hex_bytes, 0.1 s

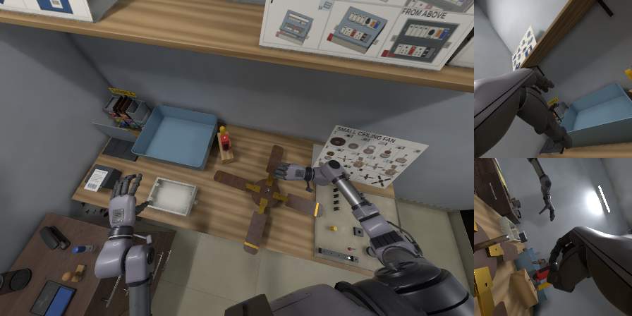R 181 730 257, -71 53 46, -69 -64 -33, 0, tips 15 38 108, 21 50 110, 5 44 67, -12 41 60, -27 39 54. L -355 587 128, -10 71 70, 10 71 -70, 96, tips 15 12 123, 26 -105 124, 5 -106 125, -16 -106 122, -40 -102 103. Base. Head -18 66. Camera 915, 0 91 41, 100 0 0

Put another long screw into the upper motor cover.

8377F883D80C7C771BFFC800800800800800800800800800800800800800800800800800800800800800000800800800800800800800800800800800800800800800800800800800800
